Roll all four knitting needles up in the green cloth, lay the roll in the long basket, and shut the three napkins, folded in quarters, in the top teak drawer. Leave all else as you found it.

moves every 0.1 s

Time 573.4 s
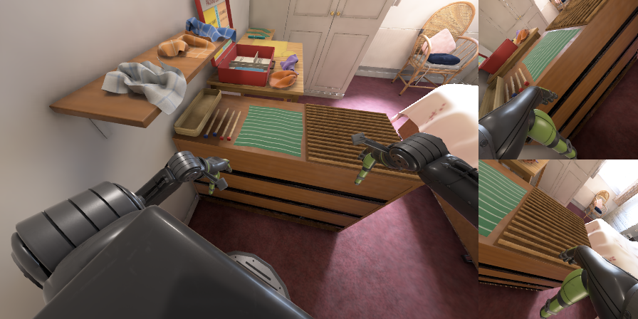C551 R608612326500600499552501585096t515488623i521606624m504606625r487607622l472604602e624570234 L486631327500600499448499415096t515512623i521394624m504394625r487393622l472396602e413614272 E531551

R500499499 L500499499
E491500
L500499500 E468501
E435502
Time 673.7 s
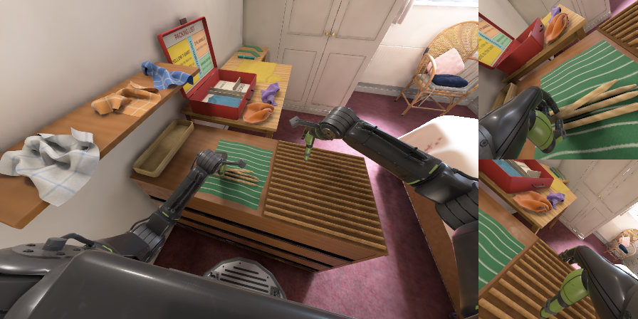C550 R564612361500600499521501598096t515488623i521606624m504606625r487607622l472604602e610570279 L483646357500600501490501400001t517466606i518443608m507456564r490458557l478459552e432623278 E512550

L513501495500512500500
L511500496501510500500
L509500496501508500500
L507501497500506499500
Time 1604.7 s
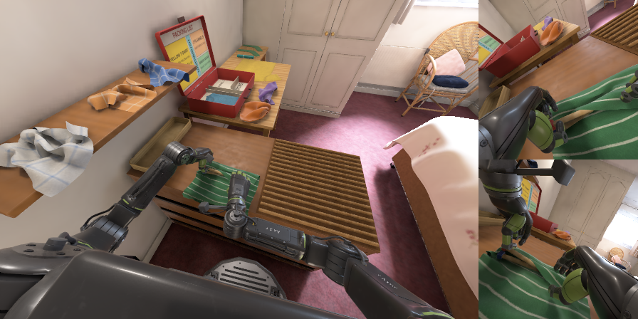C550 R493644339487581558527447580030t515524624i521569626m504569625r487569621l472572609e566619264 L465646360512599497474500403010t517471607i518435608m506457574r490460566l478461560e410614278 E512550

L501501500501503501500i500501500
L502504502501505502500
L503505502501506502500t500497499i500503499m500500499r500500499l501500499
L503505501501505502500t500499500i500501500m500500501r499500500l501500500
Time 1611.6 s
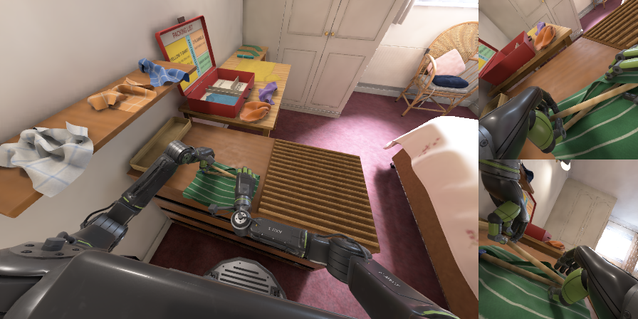C550 R500647347492568572523431568036t515521624i521572626m504572625r487573621l473574609e568618265 L467645360507600498466500406001t518465606i518444608m506455563r490457556l478458551e409613280 E512550

R507498497
R506499497
hold
hold
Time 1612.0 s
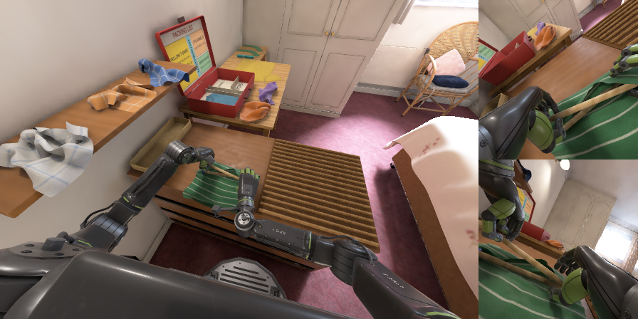C550 R502647346492568572523431568036t515521624i521572626m504572625r487573621l473574609e571618264 L467645360507600498466500406001t518465606i518444608m506455563r490457556l478458551e409613280 E512550

hold
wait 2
L497499500
L494499502t500494498i502507496
L491499503
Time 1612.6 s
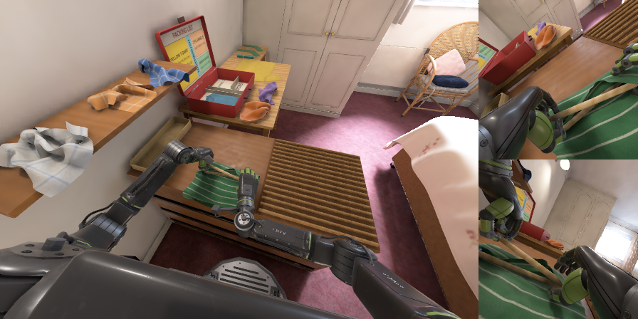C550 R502647346492568572523431568036t515521624i521572626m504572625r487573621l473574609e570618264 L465645360507600498466500406001t517465606i519444608m506455563r490457556l478458551e408612280 E512550

L490499503
L489500504
L489500504
L488499505
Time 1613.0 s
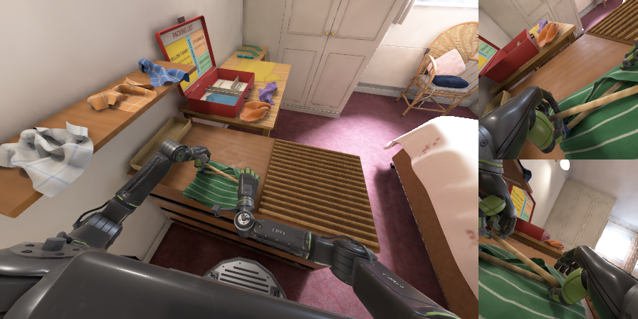C550 R502647346492568572523431568036t515521624i521572626m504572625r487573621l473574609e571618264 L461646362507600497466500406001t517466606i520444608m506455563r490457556l478458551e406611279 E512550

L487500505
L487500504
L487500504
L488500504
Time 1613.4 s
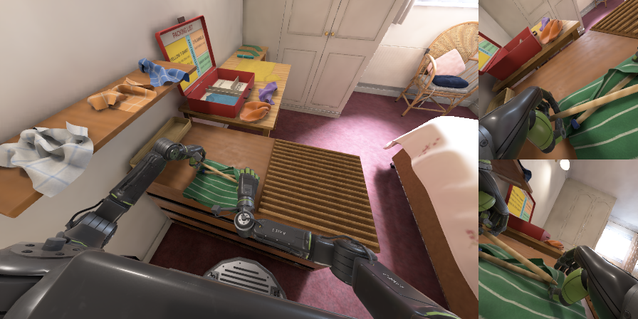C550 R502647346492568572523431568036t515521624i521572626m504572625r487573621l473574609e571618264 L455646364507600497466500406001t517466606i520444608m506455563r490457556l478458551e404609279 E512550

L488500504
L488501502
L488502501
L487503501500499501500
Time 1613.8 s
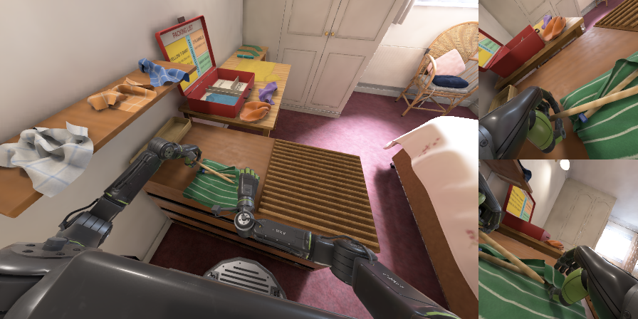C550 R502647346492568572523431568036t515521624i521572626m504572625r487573621l473574609e571618264 L449647366507600497465500406001t517466606i520444608m506455563r490457556l478458551e401608279 E512550

L487504500
L487505499501499501500
L488505498501498501500
L491504497
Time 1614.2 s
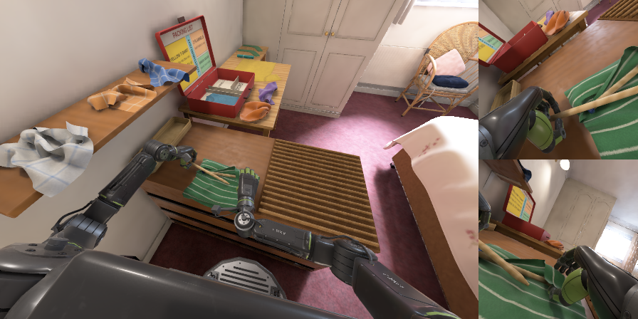C550 R502647346492568572523431568036t515521624i521572626m504572625r487573621l473574609e571618264 L443650366506600498468500405001t517466606i520444608m506455563r490457556l478458551e399607277 E512550

L493504495500499501500
L496504495500499501500
L498504494500499500500
L498505492500499500500
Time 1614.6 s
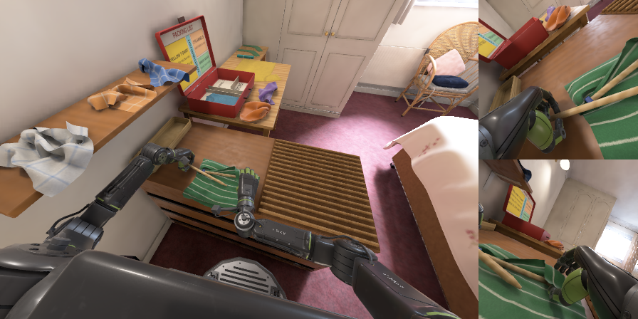C550 R502647346492568572523431568036t515521624i521572626m504572625r487573621l473574609e571618264 L441652364505600498469500405001t517466606i520444608m506455563r490457556l478458551e398607274 E512550

L497504492500499500500
L497504492500499500500
L498504492500499500500t502493496
L498504491500499500500
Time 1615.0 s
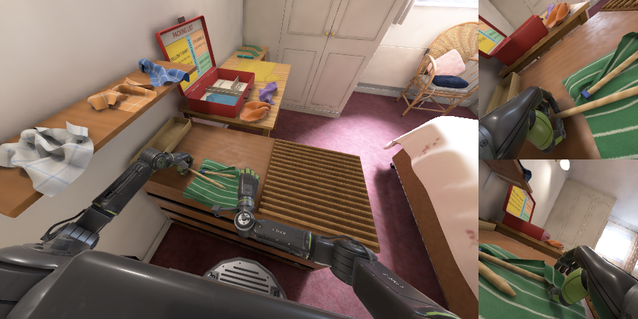C550 R502647346492568572523431568036t515521624i521572626m504572625r487573621l473574609e571618264 L439655361505600498471500404001t517466606i520444608m506455563r490457556l478458551e397608271 E512550

L498503492500499500500
L498503494
L499502495
hold
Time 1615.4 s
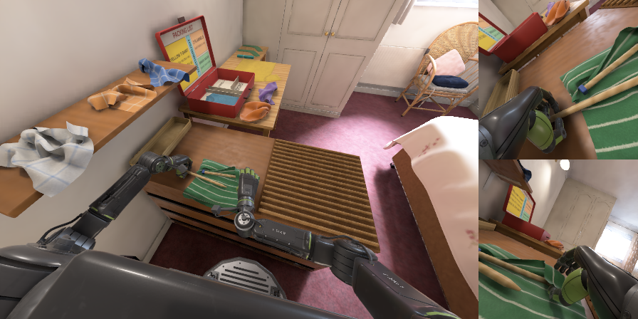C550 R502647346492568572523431568036t515521624i521572626m504572625r487573621l473574609e571618264 L438656359505600498471500404001t518465606i520444608m506455563r490457556l478458551e396608268 E512550

hold
hold
L500499499500499500500t500495498i500505497
Lt500498499i500502499
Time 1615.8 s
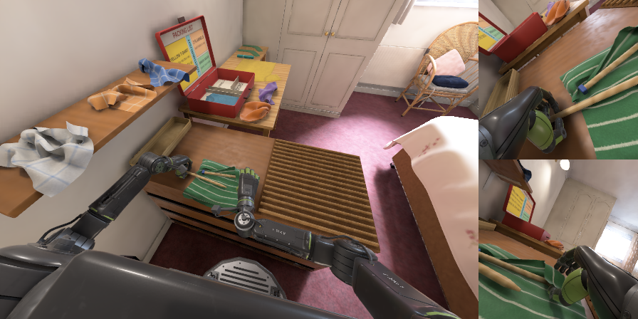C550 R502647346492568572523431568036t515521624i521572626m504572625r487573621l473574609e571618264 L438657359505600498472500404001t518465606i520444608m506455563r490457556l478458551e396608268 E512550

L501499499t500501500i500499500
Lt500504501i500497500
Lt500504500
hold
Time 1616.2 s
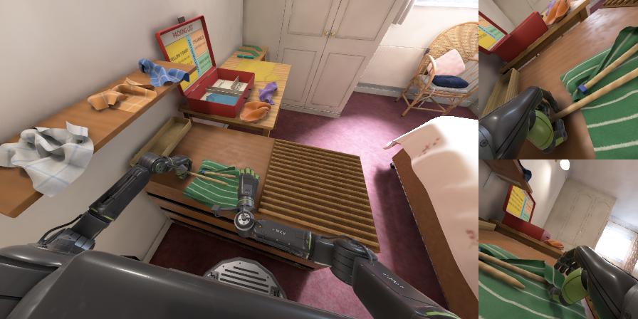C550 R502647346492568572523431568036t515521624i521572626m504572625r487573621l473574609e571618264 L438657358505600498472500404005t518468606i520441608m506455563r490457556l478458551e396608268 E512550

Lt500503500i499494500m500501503r500502502l500501502
Lm500500506r500501504l501502503
Li499496500m500500506r500503504l501502506
Li499498500m500500506r500501505l500500504
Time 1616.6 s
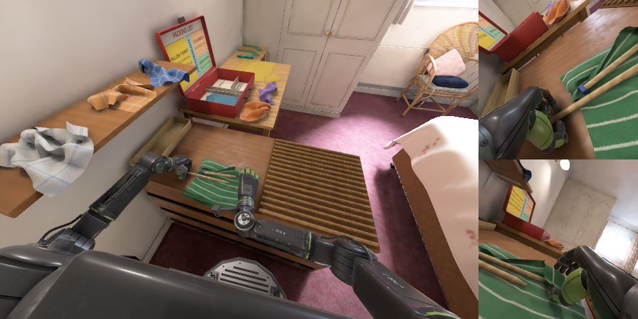C550 R502647346492568572523431568036t515521624i521572626m504572625r487573621l473574609e571618264 L438657358505600498472500404011t518472606i519435608m506455568r490459560l479460555e396608268 E512550

Lm500501505r500500504l500500503
L501496500m500501504r500500504l500500502
L501494499r500500502
L501491499r500500502l500500501
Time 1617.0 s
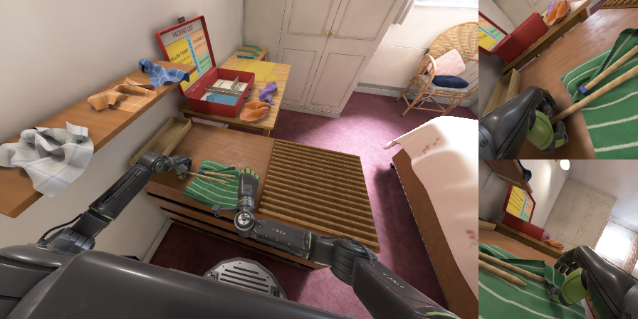C550 R502647346492568572523431568036t515521624i521572626m504572625r487573621l473574609e571618264 L438656359506600498472500404011t518472606i518434608m506456574r490460564l478460558e396608268 E512550

L502490498500500499500l501500501
L503489498
L504490498r500500501l501501501
L507491498500500499500
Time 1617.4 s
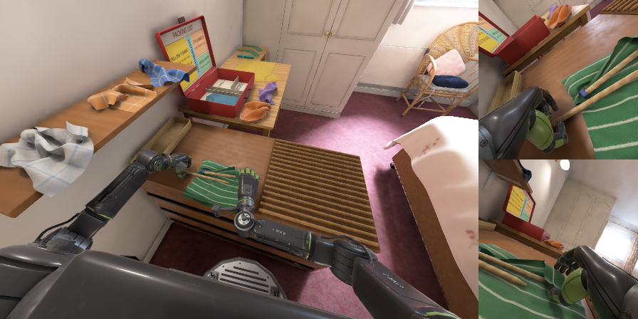C550 R502647346492568572523431568036t515521624i521572626m504572625r487573621l473574609e571618264 L439652358506600498472500404011t518472606i518434608m506456574r490460566l479460559e395607269 E512550

L510492496
L513493495499500499500
L516494494499500498500
L518494494
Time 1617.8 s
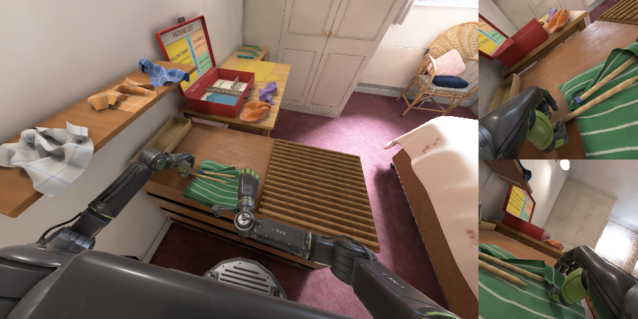C550 R502647346492568572523431568036t515521624i521572626m504572625r487573621l473574609e571618264 L445649357509600497472500404011t518472606i518434608m506456574r490460566l479461560e396608269 E512550

L518495493
L515495494500500499500
L511496496
L506497498
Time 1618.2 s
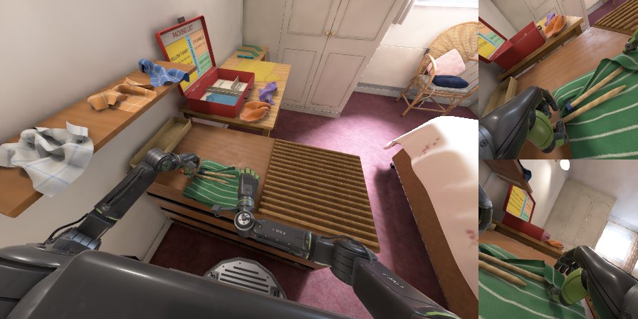C550 R502647346492568572523431568036t515521624i521572626m504572625r487573621l473574609e571618264 L450648354510599497473500404011t518472606i518434608m506456574r490460566l479461560e398610269 E512550

hold
L501499499
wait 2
R497498498499500500500
R494497497497500501500t500501500i500499500r500499500
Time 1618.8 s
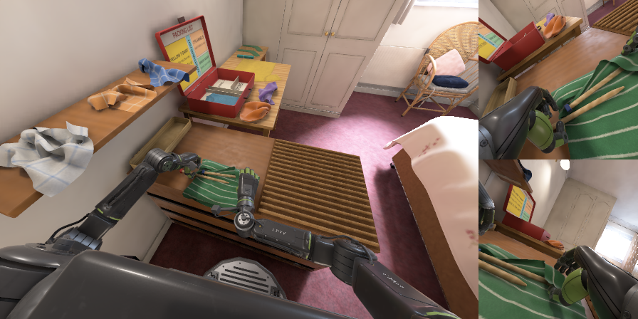C550 R502647346492569572523431569036t515521624i521572626m504572625r487573621l473574609e570618264 L451647354510599497472500404011t518472606i518434608m506456574r490460566l479461560e398610269 E512550

R491496496496500501500e495499504
R491496495496500501500i500499500m500499500r500495500l500496500
R491495497496500502500r500499500l500499500
R491494499495500502500t500501500i500499500r500497500l500496500
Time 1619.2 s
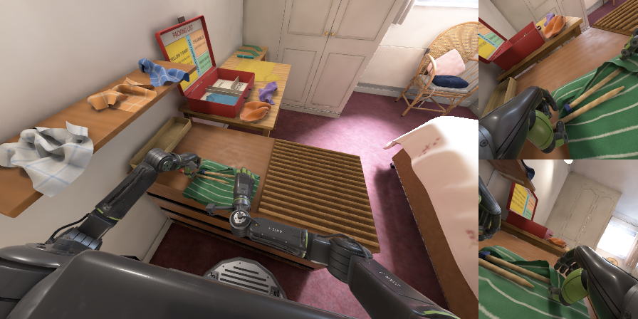C550 R498646344490573568524436573034t515522624i521571626m504571625r487570621l473572609e568618266 L451647354510599497472500404011t518472606i518434608m506456574r490460566l479461560e398610269 E512550

R493494502493500502500r500502500l500501500
R496493505492500502500i500499500r500497500l500497500
R496491508490501502500m500499500r500501500l500501500
R497489510489501503500t500501500i500499500
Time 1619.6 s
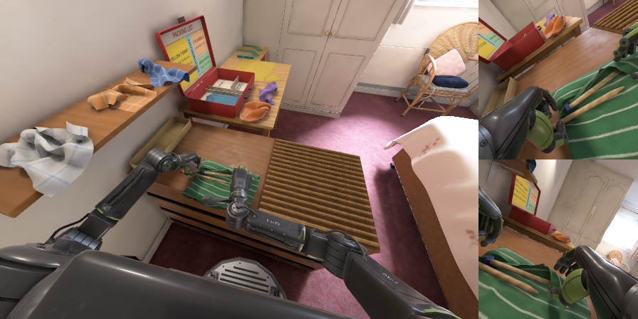C550 R495644346488581558527446580033t515523624i521570626m504571625r487569621l473571609e565616268 L451647354510599497472500404011t518472606i518434608m506456574r490460566l479461560e398610269 E512550

R497489511488501503500t501505499i500497499r500501500
R499490513487501502500t500501500i500499500l499500500
R499490513487501502500t500504500i500497500m500498500l500499500e492487517
R500491513488501502500t500498500i500501500m500499500r500499500
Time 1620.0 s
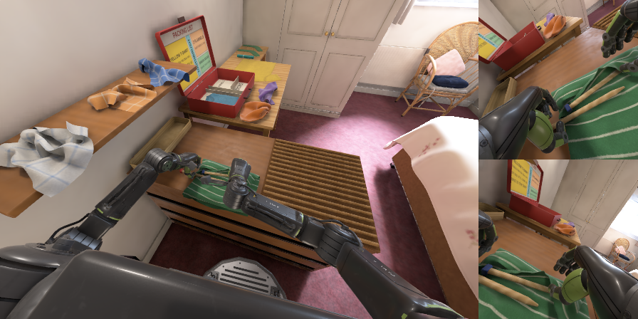C550 R494640351486590542530464588028t515526624i521568625m504570625r487570621l472572609e562612274 L451647354510599497472500404011t518472606i518434608m506456574r490460566l479461560e398610269 E512550

R500493512490501501500t500504499i500498499m500498499
R500495511491501501500t500499500i500501500m500499500l500499500
R500496510492501501500
R501499509493500500500m500501501r500499500e496488513
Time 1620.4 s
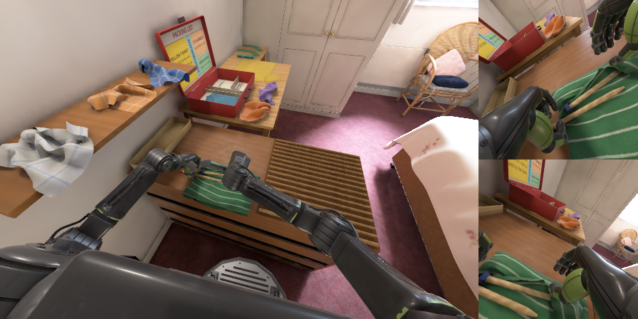C550 R493639356484595528531478592027t515526624i521568625m504568625r487569621l473571609e559608279 L451648354510599497472500404011t518472606i518434608m506456574r490460566l479461560e399610269 E512550

R501500509495500500500t500504500i500498500m500499500e498486514
R501501509496500500500t500499500i500501500m500499500e497488512
R501502507496500500500t500504499i500498499m500498499e497490509
R501503504497501500500t500499500i500500501m500499500e498491507
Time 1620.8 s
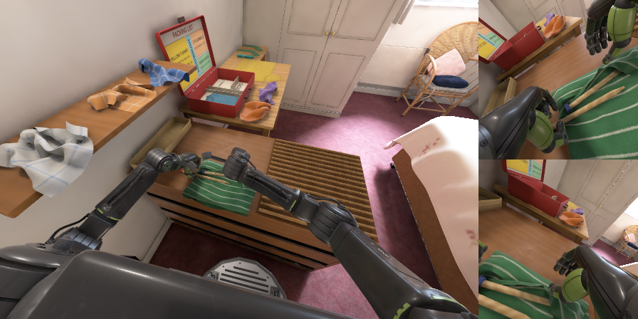C550 R493640359485596522531484594026t515527624i521568625m504568625r487568621l473571609e558603284 L451647354510599497472500404011t518472606i518434608m506456574r490460566l479461560e398610269 E512550

R500504502498500500500i500500501e499493506
R500505500498500501500t500498501m500501500e500495505
R501505500498500501500e501495504
R501505500e501495503
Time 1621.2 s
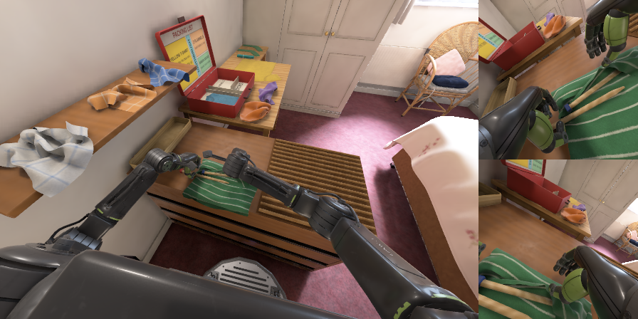C550 R493642360484597518531488594026t515526624i521568626m504567625r487568621l473571609e558600286 L451647354510599497472500404011t518472606i518434608m506456574r490460566l479461560e399610269 E512550

R501506499499500500500e500496503
R501506499e500496503
R501505499e501496503
R501503499499500501500e501496503
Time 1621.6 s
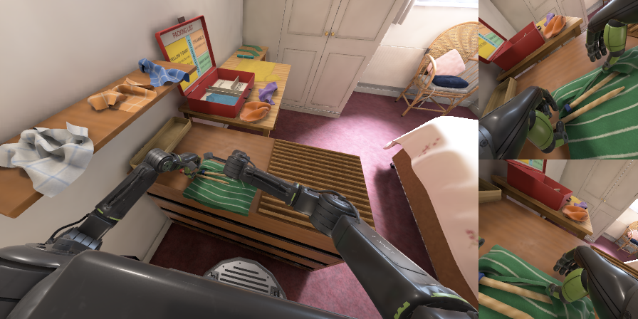C550 R493646360484597517531489594027t515526625i521568626m504568625r487568621l473571609e559599287 L451648354510599497472500404011t518472606i518434608m506456574r490460566l479461560e398610269 E512550

R501501499e500497502
R501499499500500500500
R500499499
hold
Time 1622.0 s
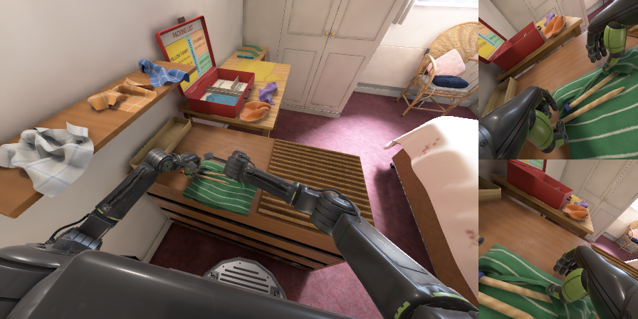C550 R493646360484597516531490594027t515526625i521568626m504568625r487568621l473571609e559598288 L451648354510599497472500404011t518472606i518434608m506456574r490460566l479461560e398610269 E512550

hold
R501499499
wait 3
R500497498501500501500
R499495496502500502500t500499500e504497502
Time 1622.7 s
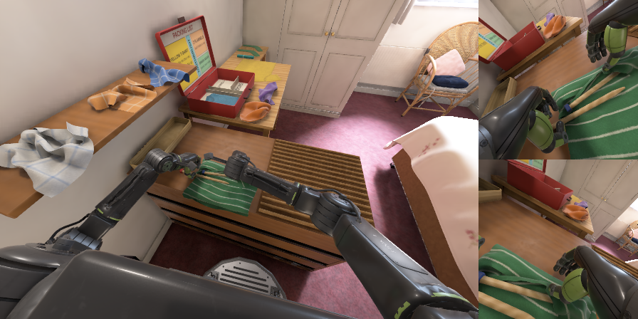C550 R493646360483597517532489594027t515526625i521568626m504568625r487568621l473571609e559598287 L451648354510599497472500404011t518472606i518434608m506456574r490460566l479461560e399610269 E512550

R498494495502500503500e505497502
R497494494502499503500i500501500r500501500l500501500
R497495494503499502500
R497497494504500502500t500498500i500502500m500503501r500502500l500502500
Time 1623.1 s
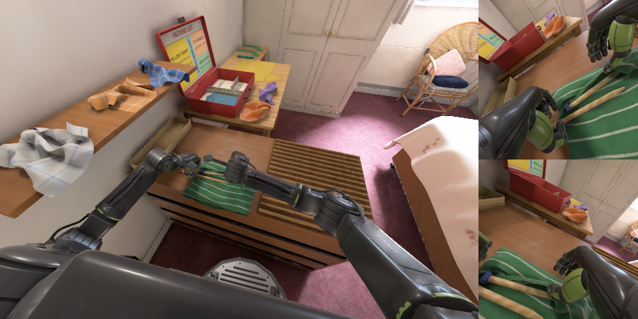C550 R491644358479596521531486594028t515525625i521568626m504568625r487569621l473571609e561598287 L451648354510599497472500404011t518472606i518434608m506456574r490460566l479461560e398610269 E512550

R497499494504500502500
R496501493505499502500t500497500i500503500m500503500r500503500l500503500
R495503493506499501500
R495504493506499501500t500497500i500503500m500503500r500503500l500503500
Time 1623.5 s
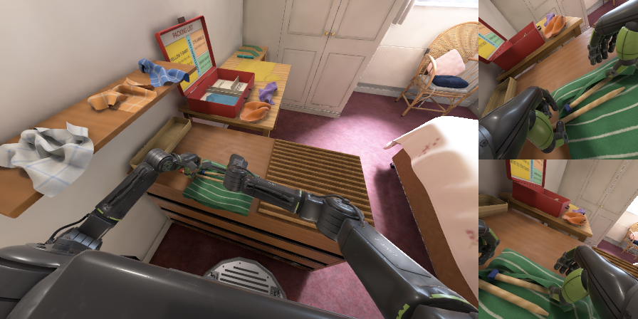C550 R490645356477594527531481593034t515523625i521571626m504571625r487572621l473574609e562601285 L451648354510599497472500404011t518472606i518434608m506456574r490460566l479461560e398610269 E512550

R496504494505499501500
R498504496504500500500t501500500i500500499m501500500r501500500l500499500
R499502498t500501500m500499500r500499500l500499500
R500501500t500502500i500498500r500495500l500495500
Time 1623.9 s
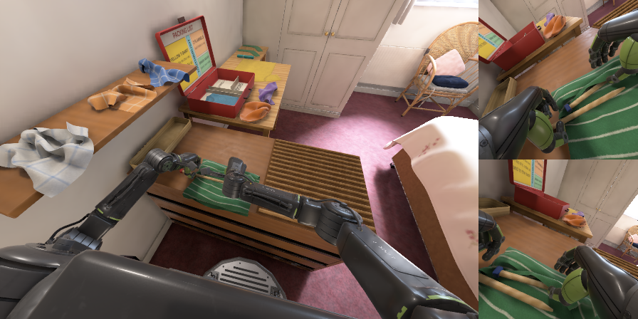C550 R488647355477592532531475592035t515522625i521572625m504572626r487572621l473574609e562603283 L451648354510599497472500404011t518472606i518434608m506456574r490460566l479461560e398610269 E512550

R501501502t500506499i500497500m500499499r500494500l500494500
R501501502t500503500i500496500m500496500r500497500l500497500
R502500502t500505499i500498499m500498499r500497500l500497500
R502500502t500502500i500497500m500496500r500499500l500499500
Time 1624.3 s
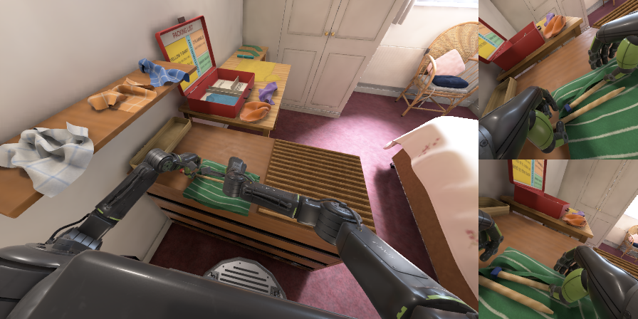C550 R489647356477592532531476592027t515527624i521568625m504569625r488567621l473569609e561603283 L451648354510599497472500404011t518472606i518434608m506456574r490460566l479461560e399610269 E512550

R502500502t500502500i500499500m500499500r500497500l500497500
R501499501t501506499i500497500m500499500r500497500
R501499500501500500500t500499500i500501500r500497500l500497500
R502499500t500504499i500498500m500498500r500498500l500497500
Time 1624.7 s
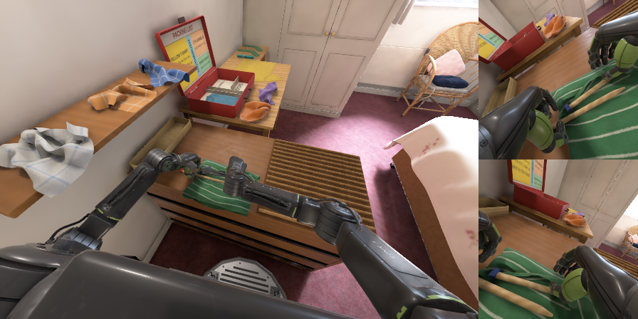C550 R489648357477592533531475592022t516530624i521566625m504568625r488564621l473567609e561603284 L451648354510599497472500404011t518472606i518434608m506456574r490460566l479461560e399610269 E512550

R503500499501500500500t499501501i500497501m500496501r500498500
R503499499502500500500r500496500l500496500
R502499498t500502501i500495500m500495500r500497500
Rt500504500i500494499m500494499r500496500l500497500
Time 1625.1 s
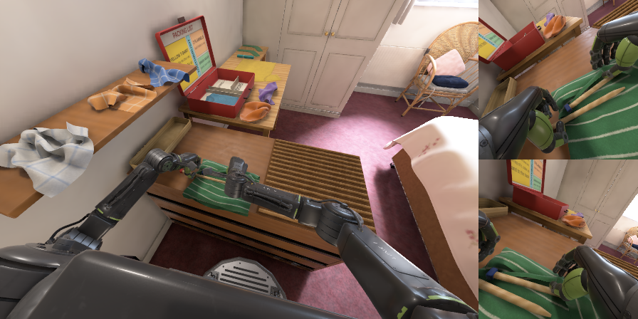C550 R490648357477591534531473591015t515532625i521562626m504562625r488560622l473562609e562603283 L451648354510599497472500404011t518472606i518434608m506456574r490460566l479461560e398610269 E512550

R502499498t500505500m500494500r500498500
Rt500505498i500497499m500499499r500496500l499496500
R501498498501500499500t501511497i500494499m500498499r500495500l499495500
Rt502516494i499491497m500496498
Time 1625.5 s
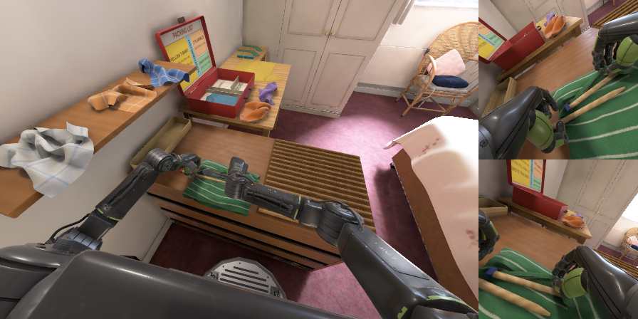C550 R490648357478591535530472591000t516542622i521555624m504558624r487555622l472557609e563604283 L451648354510599497472500404011t518472606i518434608m506456574r490460566l479461560e398610269 E512550

R501498498
Rt501508497l500499500
Rr500499500
Ri500494498l500499500
Rm500499500
Rt501507497
Ri500493498l500499500
Rr500499500
hold
